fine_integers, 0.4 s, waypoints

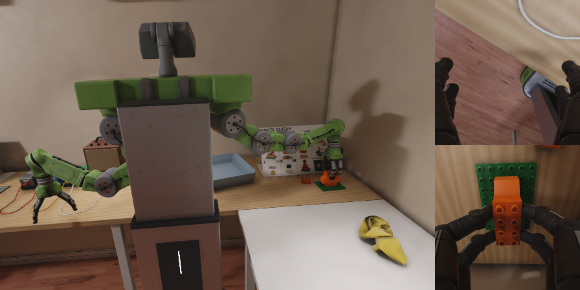R 308 -779 81, 1 -5 -100, 100 5 1, 24, tips 18 -20 145, 18 20 146, -18 20 146, -18 -20 145. L 155 566 65, 0 0 -100, 51 -86 0, 126, tips 18 74 147, 18 -74 147, -18 -74 147, -18 74 147. Base. Camera -812 -100 673, 94 -6 -33, -8 -100 -4
30842,-77871,8052,21364,22438,-463,2437,1850,-1994,14507,1842,2043,14570,-1842,2034,14562,-1842,-2008,14550,15548,56576,6508,-30264,-8294,47,12610,1842,7400,14658,1843,-7407,14654,-1842,-7407,14654,-1842,7408,14654,0,0,0

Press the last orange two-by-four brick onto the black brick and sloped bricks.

30843,-77849,8262,21359,22431,-471,978,1846,1160,12792,1842,-2458,11754,-1842,-2433,11712,-1842,2430,11729,15524,56635,6460,-30286,-8301,49,12610,1842,7402,14657,1842,-7410,14652,-1842,-7410,14652,-1842,7410,14653,-18,6,0
